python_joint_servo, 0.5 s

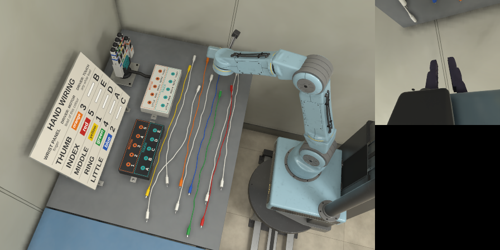R joints 22 19 2 105 -80 63 -89, 491 -308 176, 2 -77 -64, 100 1 1, 19. Torso joints 366. Base. Camera 468 594 1296, 9 -43 -90, -97 -23 1
arm.servo_j([0.392, 0.328, 0.043, 1.839, -1.404, 1.108, -1.557])
arm.gripper.move(0.019)
torso.move(0.366)
base.move(0.000, 0.000, 0.000)

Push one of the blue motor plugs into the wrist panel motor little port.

arm.servo_j([0.393, 0.321, 0.045, 1.829, -1.397, 1.118, -1.579])
torso.move(0.313)
